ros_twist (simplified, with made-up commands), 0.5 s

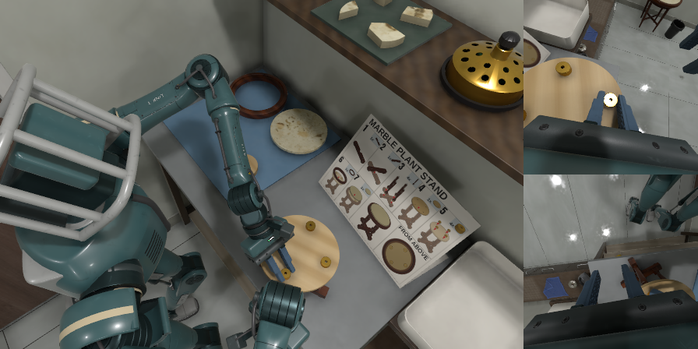R 326 -294 280, -1 -1 -100, -42 91 -1, 38. L 393 -166 235, 25 -61 -75, -92 -39 1, 22. Base. Camera 257 -426 1073, 17 53 -83, 95 -31 -1

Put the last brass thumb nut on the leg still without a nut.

right_twist: {linear: {x: 0.009, y: 0.017, z: -0.006}, angular: {x: 0.03, y: -0.01, z: 0.02}}
right_gripper: {position: 0.035}
left_twist: {linear: {x: 0.000, y: 0.000, z: -0.001}, angular: {x: 0.01, y: 0.00, z: 0.00}}
left_gripper: {position: 0.038}
cmd_vel: {linear: {x: 0.000, y: 0.000}, angular: {z: 0.000}}
